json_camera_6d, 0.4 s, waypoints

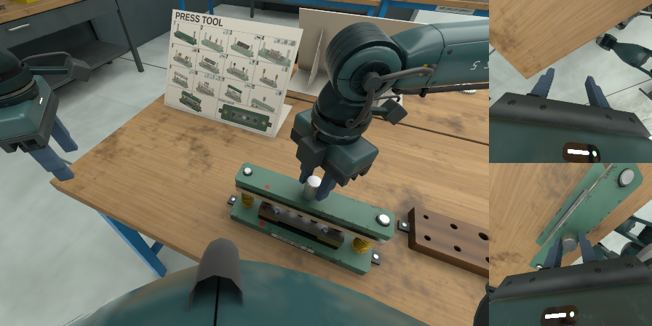R 118 37 389, 0 67 74, 49 65 -58, 31. L -302 -8 387, 0 67 74, 37 69 -62, 60. Base. Head -5 48. Camera 1324, 0 -67 -74
{"right": {"position": [0.118, 0.037, 0.389], "rotation": [0.871, -0.364, 0.331, 0.492, 0.646, -0.583], "gripper": 0.031}, "left": {"position": [-0.302, -0.008, 0.387], "rotation": [0.931, -0.272, 0.245, 0.366, 0.693, -0.622], "gripper": 0.060}, "base": [0.000, 0.000, 0.000], "head": [-0.087, 0.837]}

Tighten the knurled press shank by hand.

{"right": {"position": [0.119, 0.037, 0.389], "rotation": [0.157, -0.732, 0.663, 0.988, 0.116, -0.105], "gripper": 0.031}, "left": {"position": [-0.302, -0.007, 0.387], "rotation": [0.934, -0.263, 0.243, 0.358, 0.694, -0.624], "gripper": 0.060}, "base": [0.000, 0.000, 0.000], "head": [-0.088, 0.837]}
